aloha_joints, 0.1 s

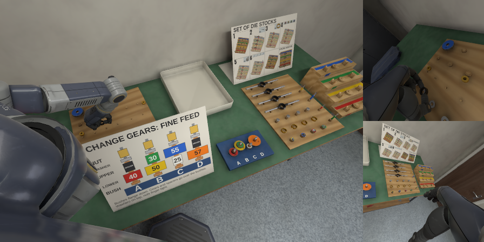R joints 78 80 -45 102 77 -100 13, 432 -401 451, 0 0 -100, 100 0 0, 96, tips 15 -12 123, 21 106 124, 4 106 125, -13 107 122, -28 104 102. L joints 74 78 -121 85 56 -89 146, 345 509 100, 0 1 -100, 52 -86 -1, 7, tips 18 -31 106, 18 -61 108, 6 -44 63, -10 -42 57, -22 -41 51. Torso joints 739. Base. Head 24 56. Camera 99 29 738, 52 23 -83, 40 -92 0
[1.285, 1.369, -2.106, 1.482, 0.972, -1.546, 2.540, 0.07, 0.018, -0.031, 0.106, 0.018, -0.061, 0.108, 0.006, -0.044, 0.063, -0.010, -0.042, 0.057, -0.022, -0.041, 0.051, 1.369, 1.394, -0.783, 1.777, 1.338, -1.749, 0.224, 1.00, 0.015, -0.012, 0.123, 0.021, 0.106, 0.124, 0.004, 0.106, 0.125, -0.013, 0.107, 0.122, -0.028, 0.104, 0.102, 0.739, 0.000, 0.000, 0.000, 0.411, 0.970]

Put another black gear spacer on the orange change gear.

[1.184, 1.377, -2.067, 1.513, 0.962, -1.585, 2.516, 0.00, 0.018, -0.035, 0.104, 0.019, -0.054, 0.105, 0.006, -0.045, 0.062, -0.010, -0.044, 0.056, -0.021, -0.041, 0.051, 1.369, 1.394, -0.783, 1.777, 1.338, -1.749, 0.224, 1.00, 0.015, -0.012, 0.123, 0.021, 0.106, 0.124, 0.004, 0.106, 0.125, -0.013, 0.107, 0.122, -0.028, 0.104, 0.102, 0.739, 0.000, 0.000, 0.000, 0.411, 0.970]
